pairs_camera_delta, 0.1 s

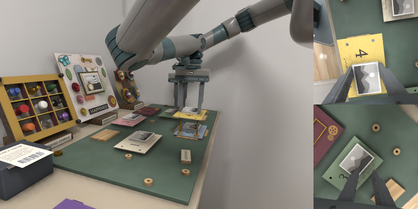R 125 -2 1045, -3 98 21, 98 -1 19, 32. L 136 21 794, -3 98 22, -93 -10 34, 63. Base. Camera 295, 3 -98 -22

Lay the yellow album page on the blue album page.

R: position x=-8 y=-3 z=+70 rotation rx=+0.6 ry=-7.4 rz=-1.4 | L: position x=+9 y=+2 z=+2 rotation rx=+0.1 ry=+0.1 rz=-0.2 grip=-5 | base forward=+0 left=+0 turn_left=+0.0
